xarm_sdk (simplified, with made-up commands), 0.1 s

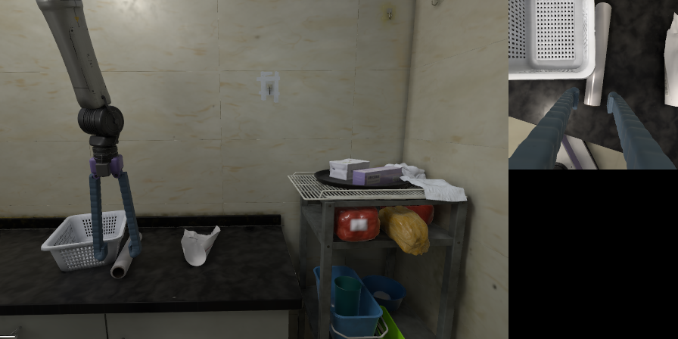R 426 -512 89, 10 -6 -99, -56 -83 -1, 70. Camera -461 -223 489, 69 -71 -17, -72 -69 -1
arm.set_servo_cartesian([426.0, -512.1, 89.2, -179.6, -6.6, -33.8])
arm.set_gripper_position(312)

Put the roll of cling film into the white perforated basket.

arm.set_servo_cartesian([429.2, -515.4, 63.5, -179.8, -7.0, -33.8])
